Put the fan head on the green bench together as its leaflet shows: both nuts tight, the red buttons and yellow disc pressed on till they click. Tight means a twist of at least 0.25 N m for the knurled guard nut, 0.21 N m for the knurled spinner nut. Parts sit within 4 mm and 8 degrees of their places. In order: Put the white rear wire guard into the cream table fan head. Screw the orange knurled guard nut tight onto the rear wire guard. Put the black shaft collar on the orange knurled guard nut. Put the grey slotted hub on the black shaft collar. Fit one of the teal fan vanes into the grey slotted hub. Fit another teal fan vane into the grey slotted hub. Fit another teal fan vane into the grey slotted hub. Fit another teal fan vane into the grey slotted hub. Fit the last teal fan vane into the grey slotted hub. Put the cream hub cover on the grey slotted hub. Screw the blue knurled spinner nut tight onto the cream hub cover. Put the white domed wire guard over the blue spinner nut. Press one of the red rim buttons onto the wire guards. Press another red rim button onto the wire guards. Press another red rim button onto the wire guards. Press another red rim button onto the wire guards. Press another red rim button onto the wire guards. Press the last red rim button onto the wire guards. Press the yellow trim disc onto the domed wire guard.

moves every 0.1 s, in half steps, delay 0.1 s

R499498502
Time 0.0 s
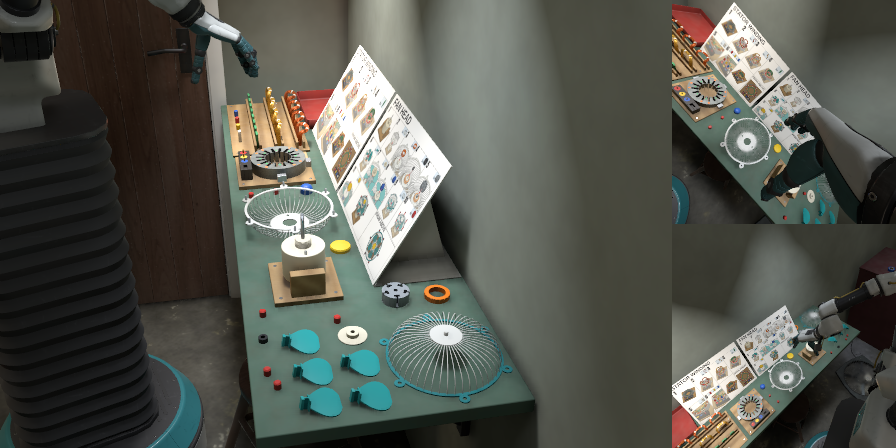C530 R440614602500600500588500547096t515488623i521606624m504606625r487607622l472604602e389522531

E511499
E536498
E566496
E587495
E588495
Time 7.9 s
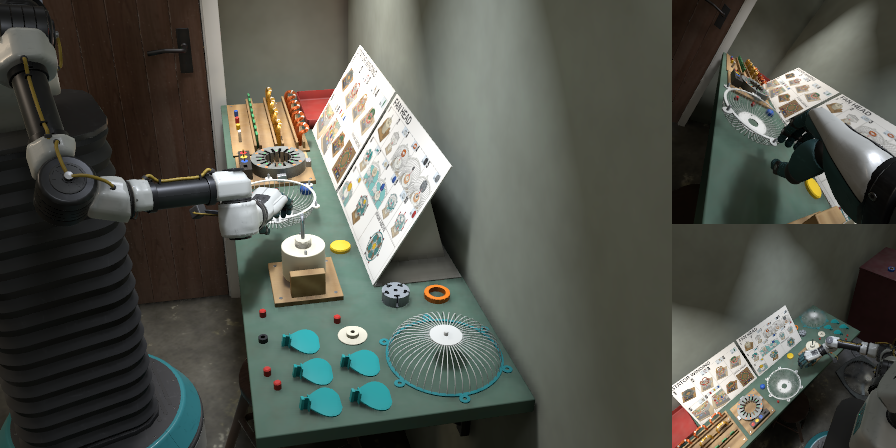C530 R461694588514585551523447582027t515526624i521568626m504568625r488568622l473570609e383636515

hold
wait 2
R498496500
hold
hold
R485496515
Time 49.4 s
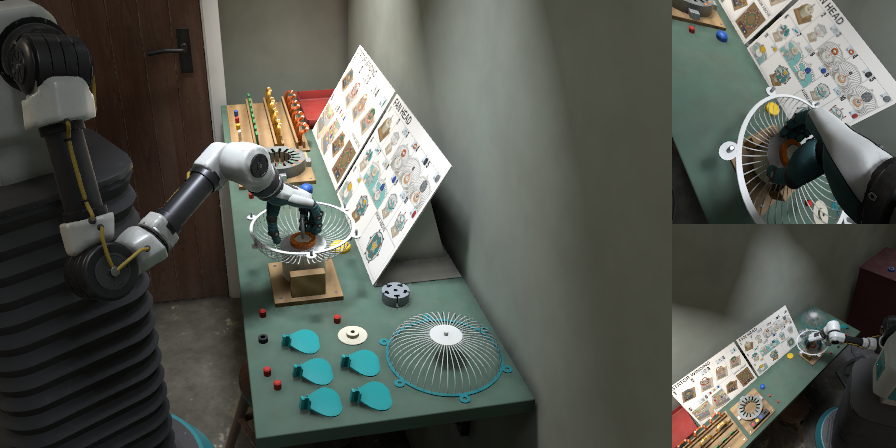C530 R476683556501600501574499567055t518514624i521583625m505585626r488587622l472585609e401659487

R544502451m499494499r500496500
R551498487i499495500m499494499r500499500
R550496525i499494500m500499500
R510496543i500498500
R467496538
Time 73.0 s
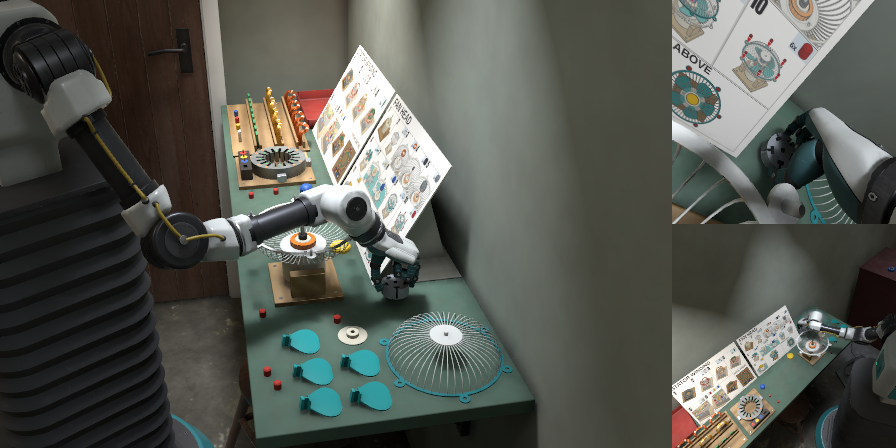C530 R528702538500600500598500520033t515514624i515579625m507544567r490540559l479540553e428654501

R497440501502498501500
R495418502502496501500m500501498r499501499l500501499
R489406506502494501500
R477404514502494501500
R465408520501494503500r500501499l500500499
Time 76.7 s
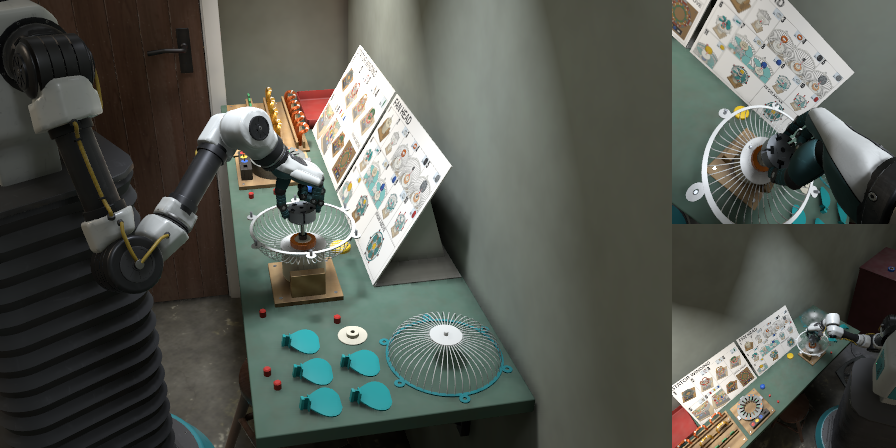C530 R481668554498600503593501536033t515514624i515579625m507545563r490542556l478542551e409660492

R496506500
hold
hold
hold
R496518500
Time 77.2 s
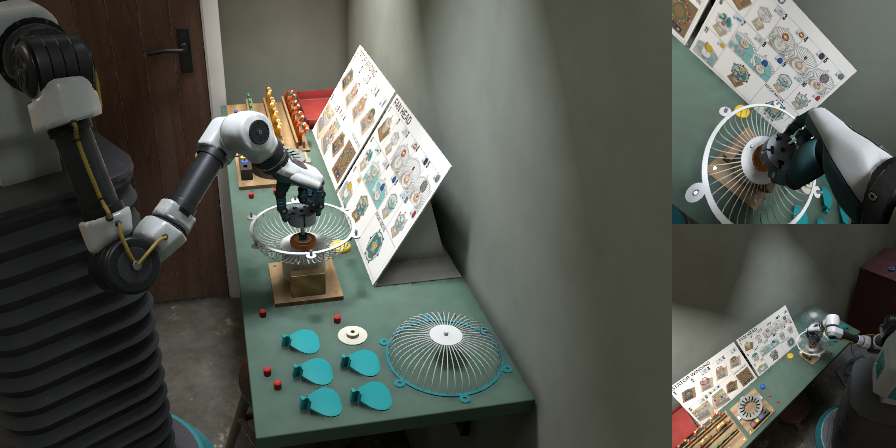C530 R481670554498600503593501536033t515514624i515579625m507545563r490542556l478542551e408660493

R496536500500502500500
R496534498
R496520500
R496510500
hold
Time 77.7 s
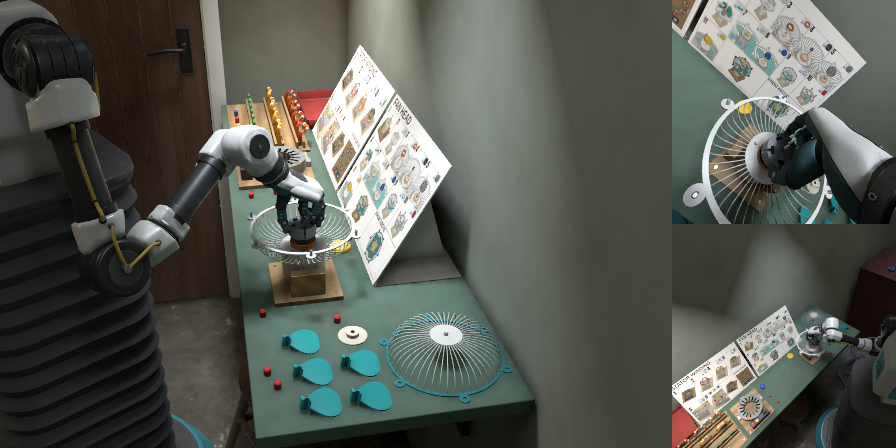C530 R481677554498600503594501535033t514514624i515579625m507545563r490542556l478542551e404661494

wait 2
Rt501509499i501490499
R496496498t500499500i500499500
R496494498t500498500i500502500
R497492501t500496500i500504500
R497476501t500491500i500508500m500499503r500499502l500499501
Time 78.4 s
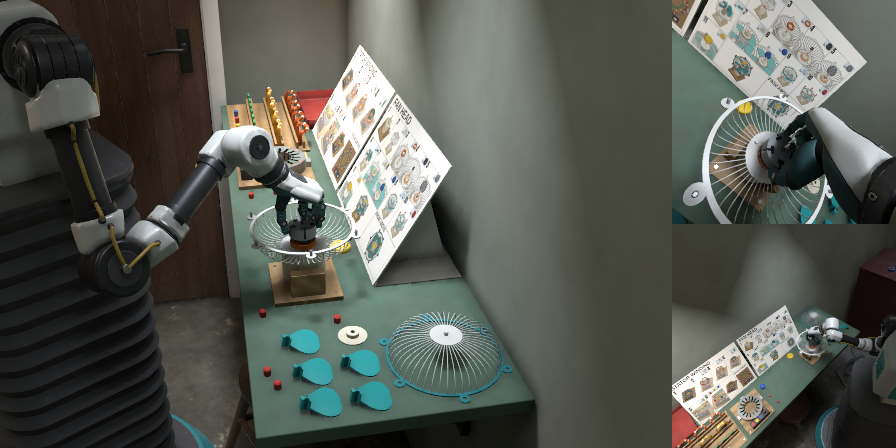C530 R481677553498600503594501535036t514513624i515582625m507545563r490542556l478542551e404661493

R498460499i500508500m500499507r500497503l501497503
R498456499t500495500i500504500m500498507r500499506l500499504
R497460501m500499507r500499504l500499503
R496476500m500500505r500500503l501500506
R496490500r500500502
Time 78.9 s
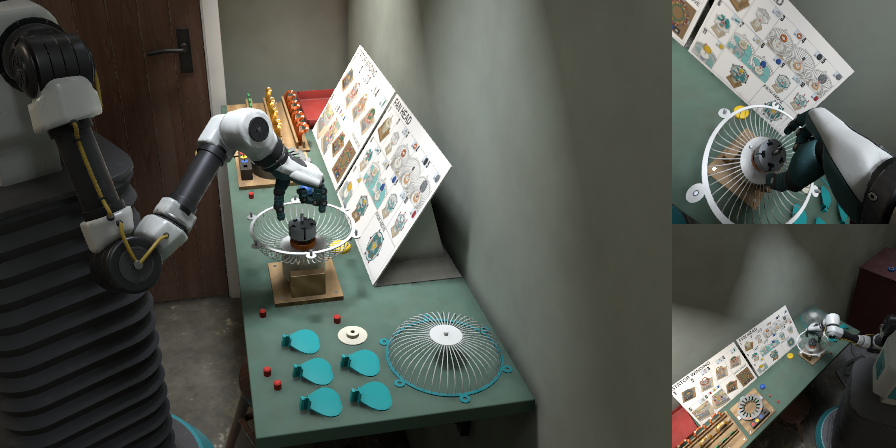C530 R481668554498600503594500535046t514505624i515589625m507543571r490540562l478540555e409660493

Rr500500502
Rr500500502
R503498499498498499500t500506500i500494500r500500503
R522492499497488501500t500512500i500488500
R550490495494478504500i500488500
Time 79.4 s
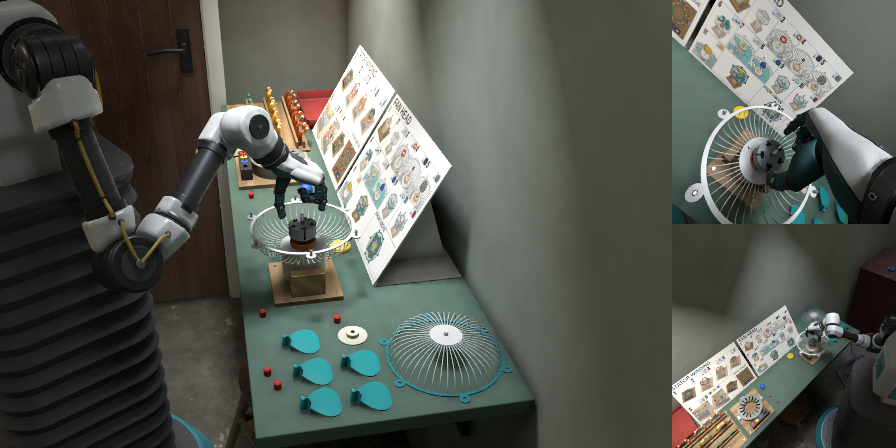C530 R482667554498600502593501537042t514507624i515586625m507544574r490540565l479540559e410660493

R579498488491470505500t500511500i500488500
R594508477491468505500t500509500i500495500
R591516464491466505500t500508500i500495500
R580522455491464505500t501498500
R559526447493464506500t501503499i501491499m500500499r500500499l500500499
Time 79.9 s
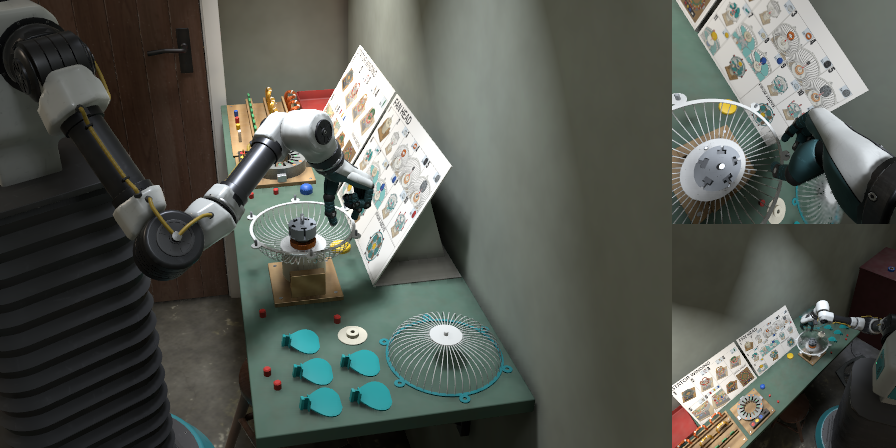C530 R504670547493599492578510562020t514523624i515572625m507544574r490540566l479540559e430645483

R543530440495464507500t501501500i501498500m500500501r500501500l500499500
R527532431495464507500t501510499i501493499m500500499r500500498l500500499
R515532428496464509500t500501500i500499500m500500501r500500501l500500501
R505536422496464509500t500506499i500492499m500500499r500500499l500500499
R495536420498464510500t499497501i499503501m500500501r500500501l500500501
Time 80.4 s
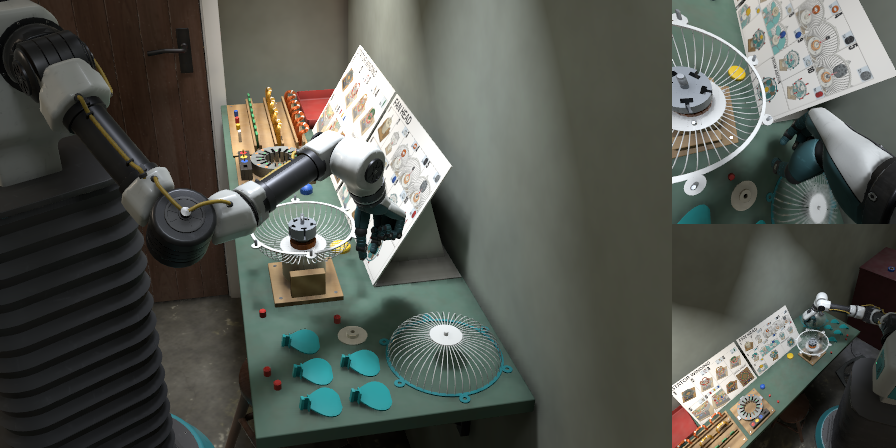C530 R514679530489598484552519583013t516526624i516566625m507543573r490540565l479539559e438632476

R486540414498464510500
R481540412500464511500
R476542412502464512500t500499500
R473544410502464512500i500501500
R473544415502464512500
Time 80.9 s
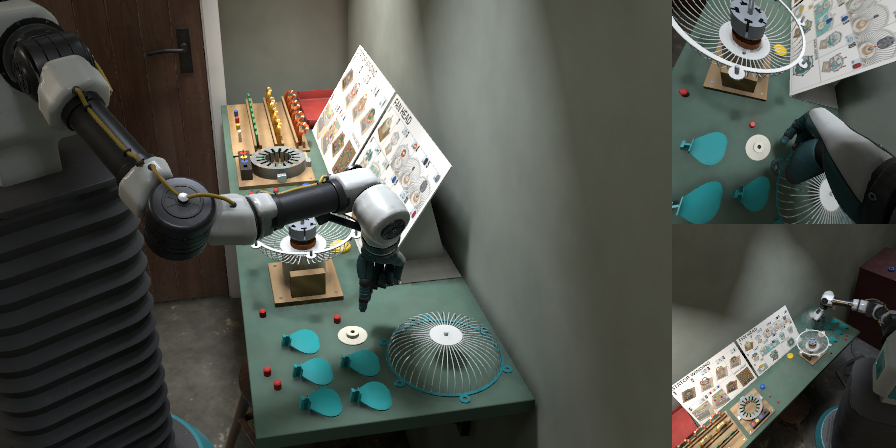C530 R511691506485597480519523595016t515524625i515568626m507543574r490540566l479539560e439625470

R472544421502464512500
R476538442502468510500
R481526464501476509500
R485512483500486506500
hold
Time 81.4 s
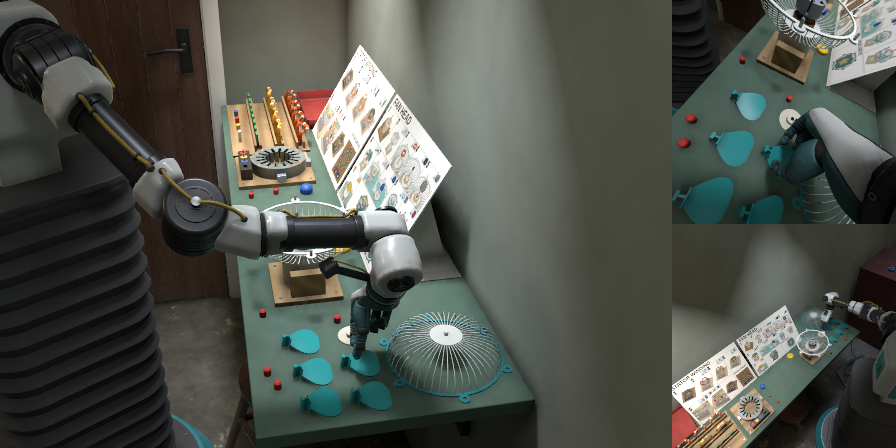C530 R506702490481596477490521597017t515525624i515569626m507543574r490540566l479539560e443629478

hold
hold
R486506498500498496500
R480516496
R481516494
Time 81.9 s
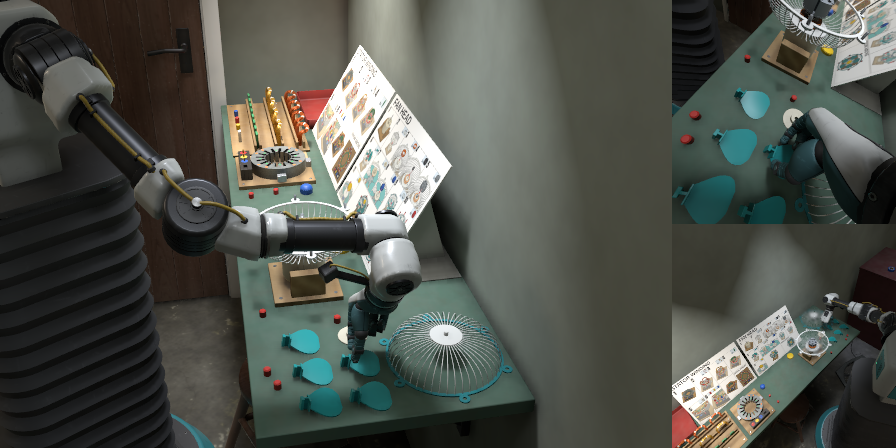C530 R505704489482596477488521597017t515525624i515569626m507543574r490540566l479539560e443630479

R484512496501500498500
R490506498
hold
R493494501
hold
Rt500505500i500494500
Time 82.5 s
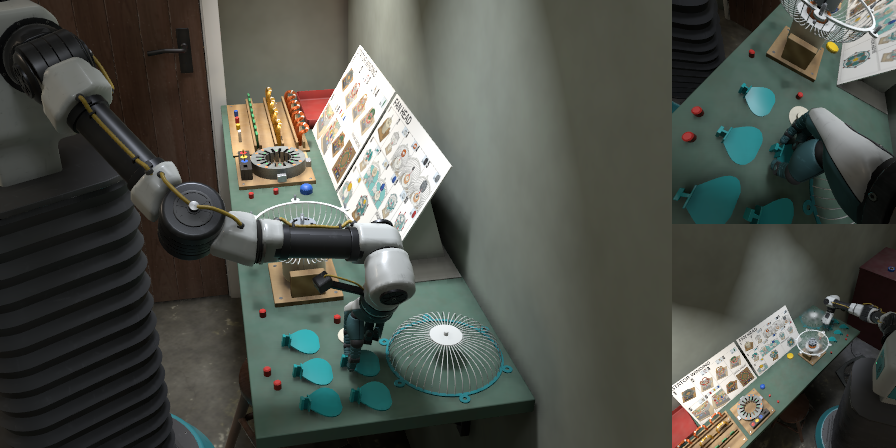C530 R504707489483596477488521597017t515525624i515569626m507543574r490540566l479539560e441631478

R491496501
R491498501501500498500t500505500i500494500
Rt500504500i501494500
Rt500501499i500497499
Rt500505499i501494498m500500499r500500499l500500499
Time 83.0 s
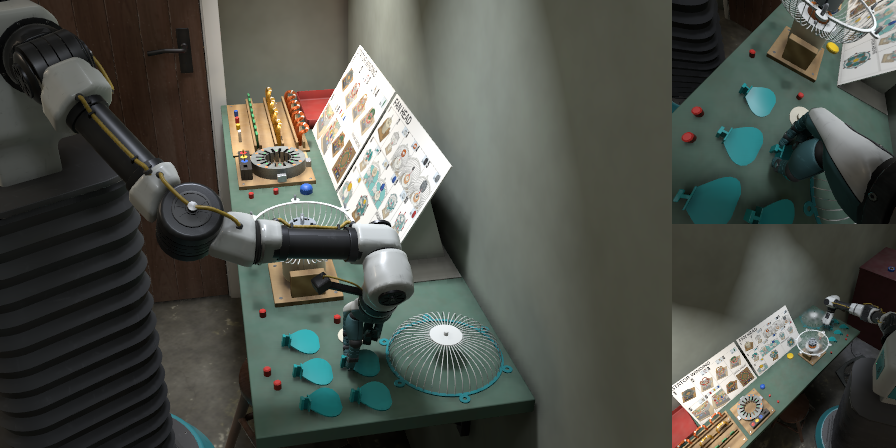C530 R503707489483596477488521597010t515529625i515563626m507543574r490540566l479539560e441631478

Rt501510497i501490496m500500497r500500497l501500497
Rt501513497i502489497
R494494500m500500497r500500497
R495490502m500500497r500500497l501500498
R495482502m500500497l500500498
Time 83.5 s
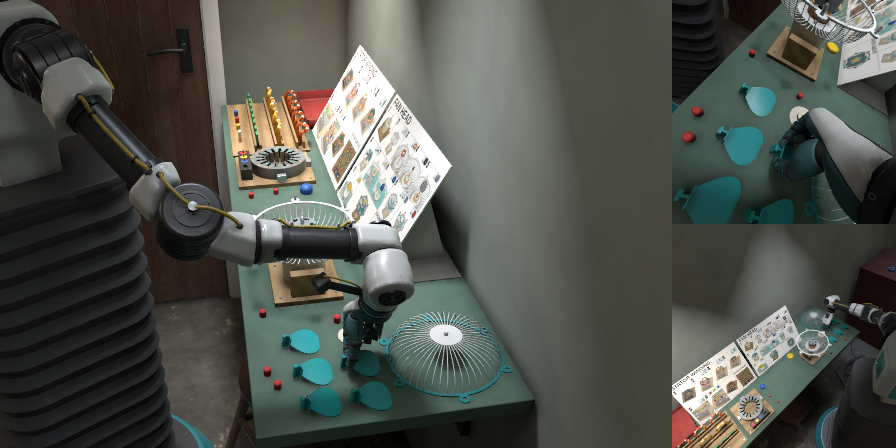C530 R504707489483596477488521597008t515530624i516562626m507544571r490540563l479539557e441631478

R496472505i501488496m500500497r500500497l500500498
R498468506m500500497r500500497l500500498
R497476503
Rm500500497r500501497l500501498
hold
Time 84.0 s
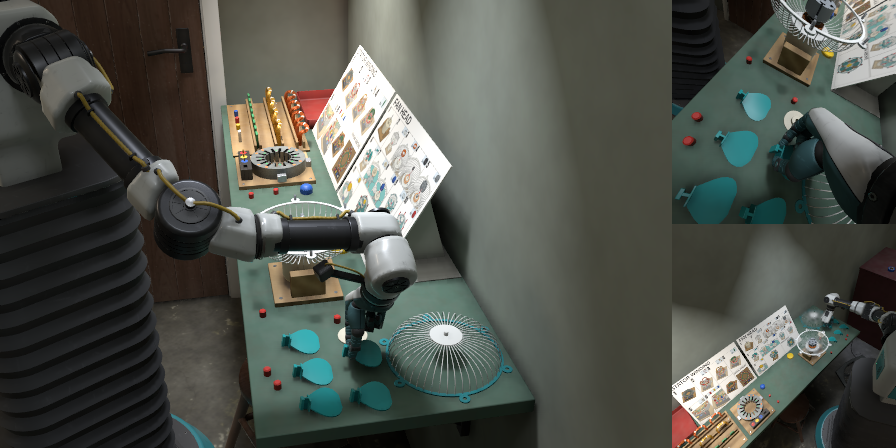C530 R504702490483596477488521597008t515530624i515561625m507544567r490540559l479539554e441629475

Ri502489497m500500497l500501498
hold
Rm500501498r499501499l500501499
hold
R492492499
Rr500502499
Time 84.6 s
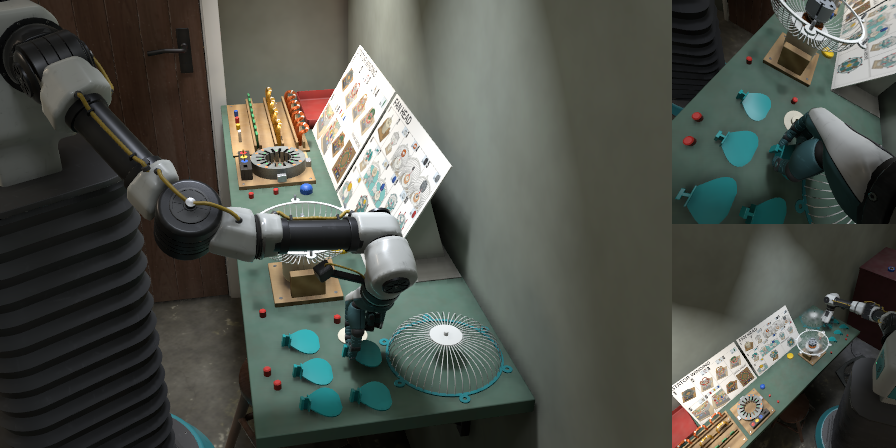C530 R504702490483596477488521597009t515530624i516562626m507545563r490541556l478541551e441629475

hold
hold
R494476524498502499500
R493454547498504499500
R492438562499504497500
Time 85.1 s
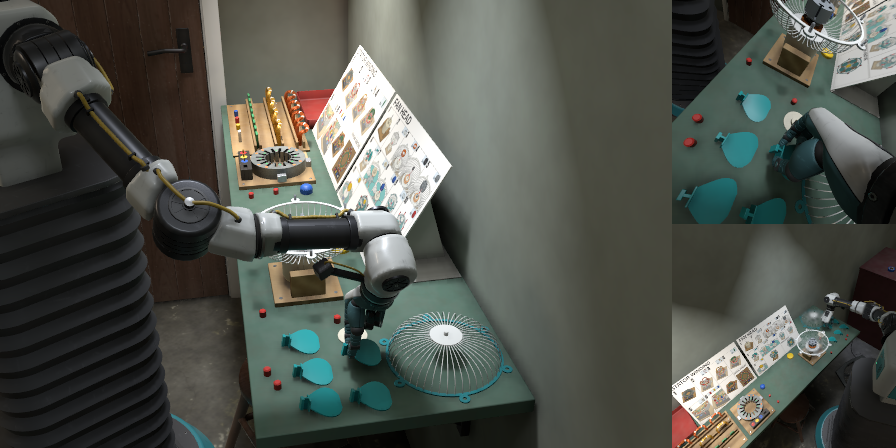C530 R504701492483596477489521597009t515530624i516562626m507545563r490543556l478541551e440628474

R490434570499506497500
R489432573499506497500
R486430574500506496500
R482430575500506494500
R479432571501506492500
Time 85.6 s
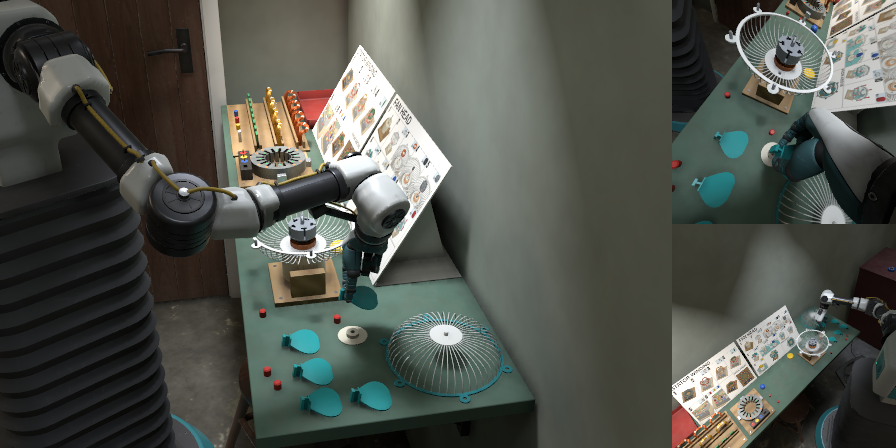C530 R503684511485596476494523597009t515530624i516562626m507545563r490543556l478541551e440622469

R475436574502506490500
R472442577503508488500
R468452582505508487500
R462464586508508486500
R459484587510510487500
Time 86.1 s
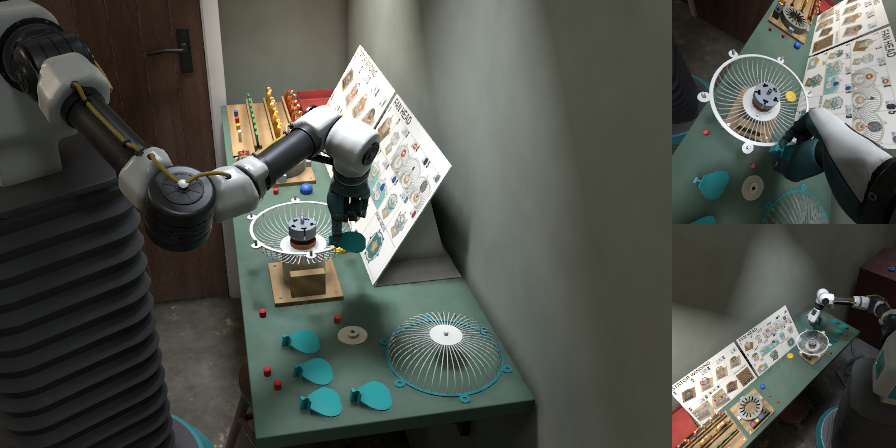C530 R497668533493597479502522598009t515530624i516562626m507545563r490543556l478541551e440620468

R457500586510510487500t502511497
R465512568508510490500
R473518549508508492500
R485512524
R493504506
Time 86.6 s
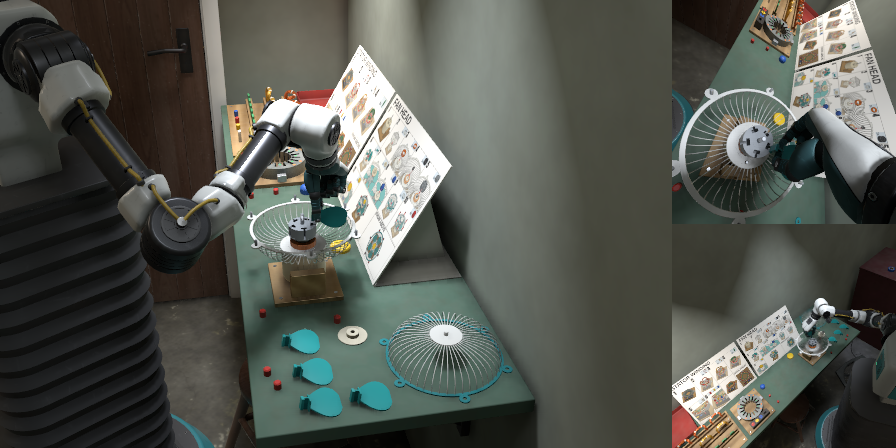C530 R489669553501599487512513598009t516530624i516562626m507545563r490543556l478541551e434639479

hold
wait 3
R496498498
hold
R497498497
R497498497
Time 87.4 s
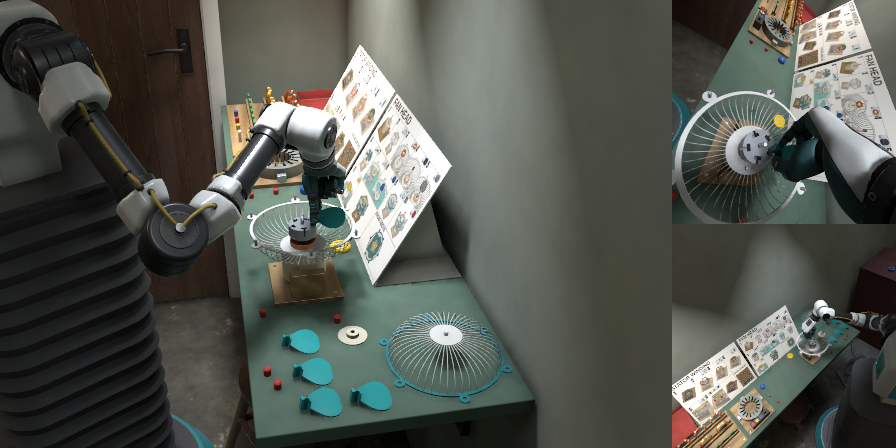C530 R489670554501599487512513598009t516530624i516562626m507545563r490543556l478541551e433640480

hold
hold
R496498498503500499500
R493500495505496498500
R494502493
R497504497
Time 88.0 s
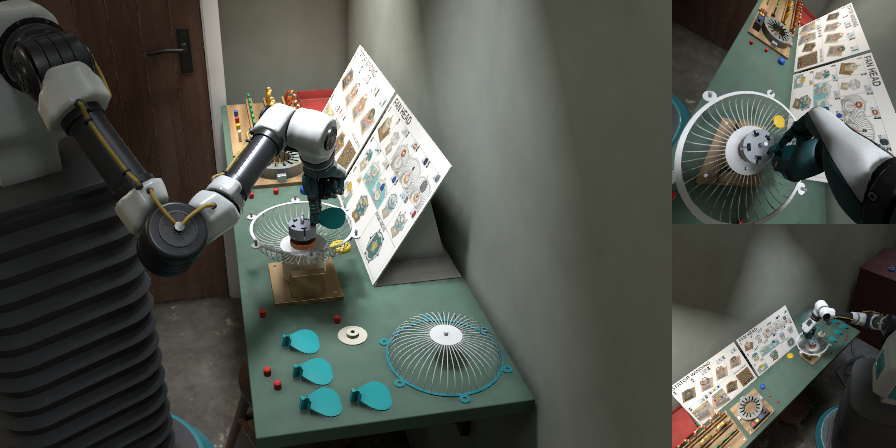C530 R489671554502599489511511599009t516530624i516562626m507545563r490543556l478541551e433639478

R500504500500498500500
R499504502
R497502501
R497502501
R498500499
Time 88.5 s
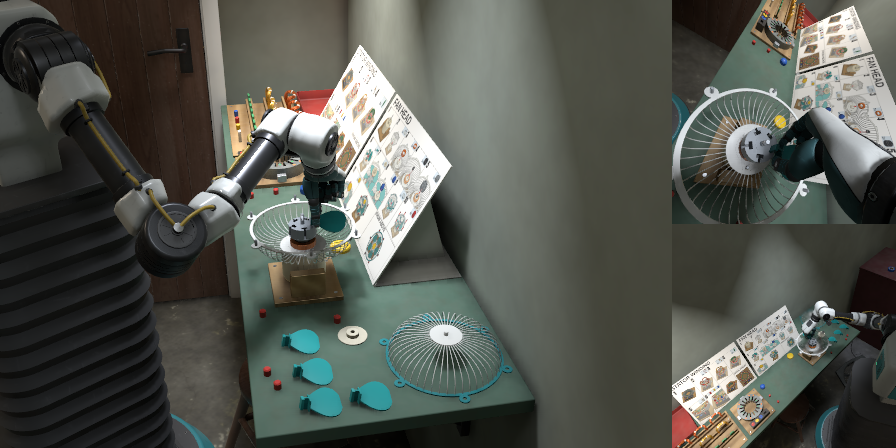C530 R489672554502599490510510599009t516530624i516562626m507545563r490543556l478541551e433640478

hold
hold
R494500493508502492500
R491502490513506484500
R490502487512514486500
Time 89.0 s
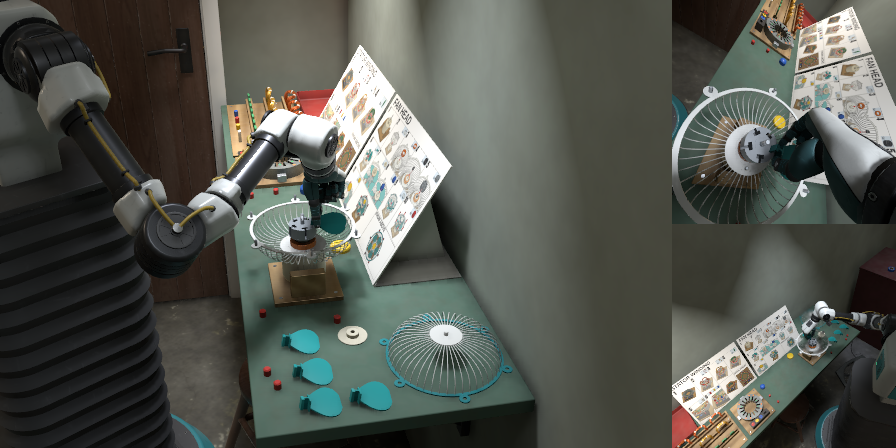C530 R489673554504600492510508599009t516530624i516562626m507545563r490543556l478541551e432638476

R491504490508524492500
R493506491504532495500
R495504491501536498500
R493502491500536500500
R493502491500536500500
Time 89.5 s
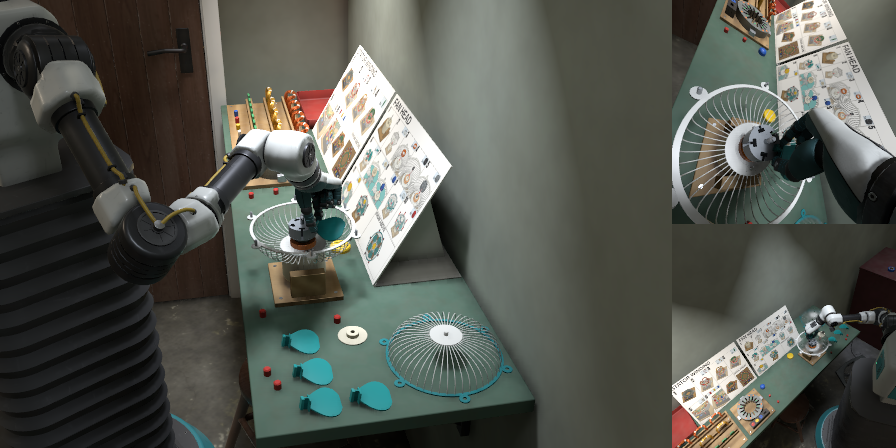C530 R488675552510599496533500594009t516530624i516562626m507545563r490543556l478541551e427634467

R493502491498534499500
R493502491498536499500
R492502492498536499500
R490500492500536500500
R490500492501534498500
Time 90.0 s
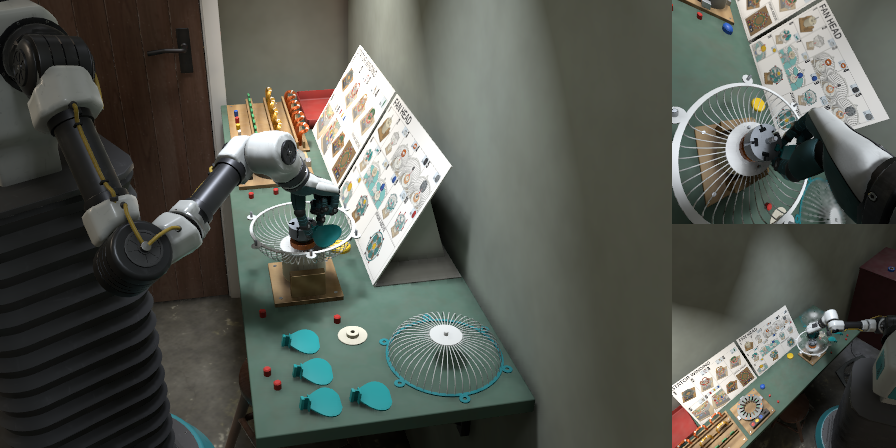C530 R487676549508599492563501578009t516530624i516562626m507545563r490543556l478541551e419644472

R490502492498534499500
R492500494498536499500
R492500494498536499500
R489498495500534500500
R489498495500534500500
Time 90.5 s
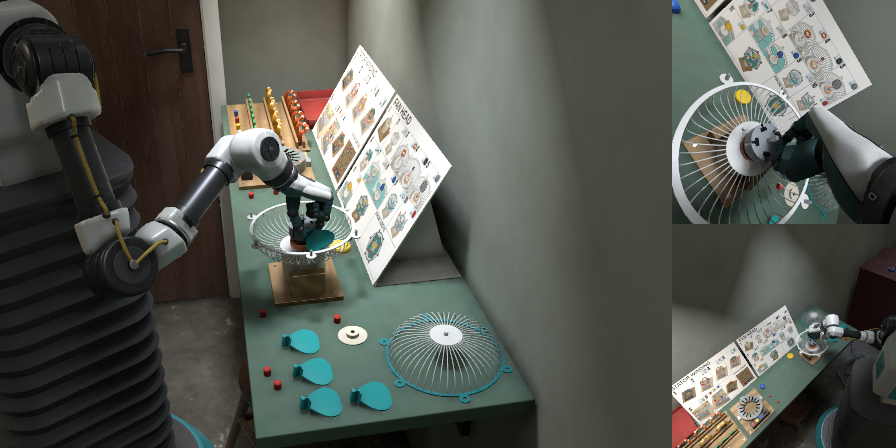C530 R485677547505599490585501553009t516530624i516562626m507545563r490543556l478541551e409656484

R491498496498536499500
R491498496498534499500
R490498498498528499500
R493498497498520499500
R496498498500512500500
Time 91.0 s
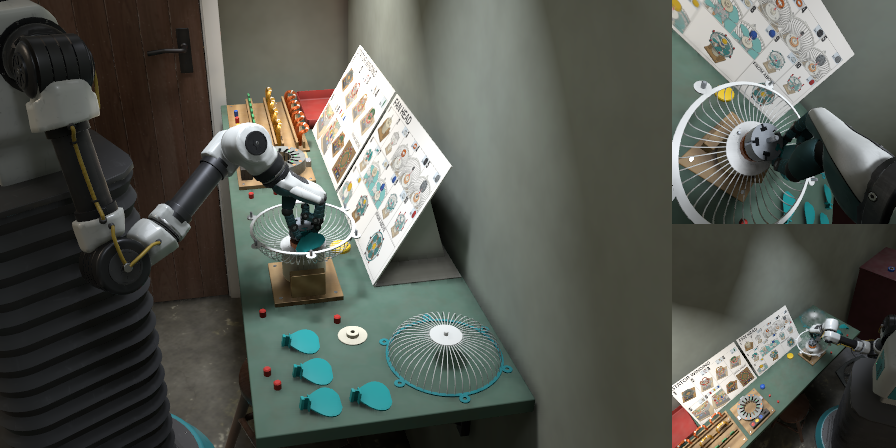C530 R483677546502599489597501524009t516530624i516562626m507545563r490543556l478541551e402664499

hold
hold
hold
hold
hold
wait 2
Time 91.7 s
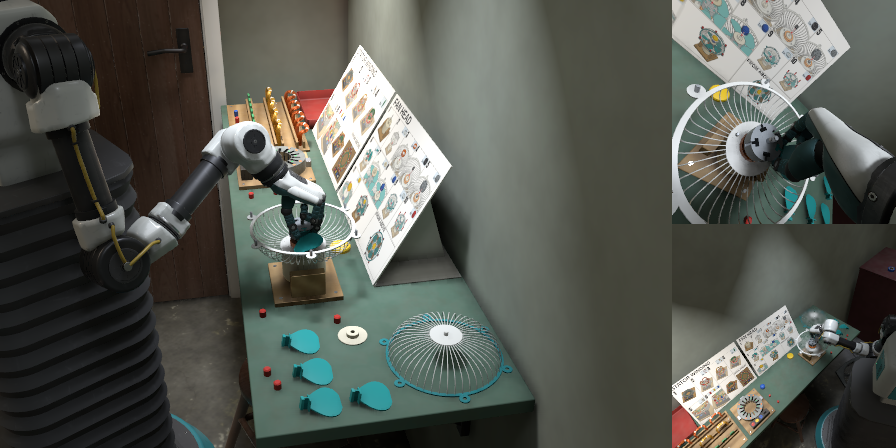C530 R483677546501599489598501519009t516530624i516562626m507545563r490543556l478541551e401664502

Rt500506499i500494499
R497496501t500501500i500500501
R497494501t500498500i500502500
R498490499t500496500i500504500
R500474500500498500500t501494500i500507499m500500502r500499502l500499502
R505456498499494502500t500495500m500497504r500496503l500499504
R523456492498482506500t500499500m499499508r500499505l500499503
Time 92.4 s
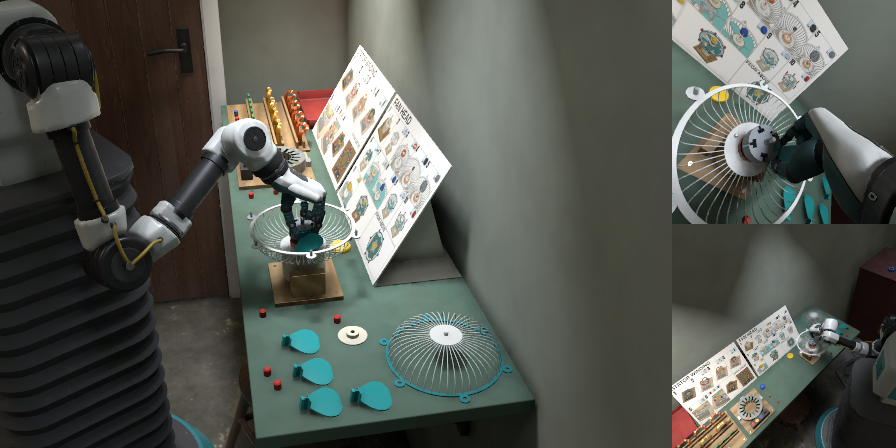C530 R484674546501599489598501520015t515525625i516566626m507545563r490543556l478541552e403664502

R544466484495472511500i499501500m499499507r500499503l501499505
R555482473495468513500m500500506r500501505
R555494467496468514500m500500502r500499505l501499504
R549506462496468514500m500500502r500499505
R543514460496466514500m500501502r500500502
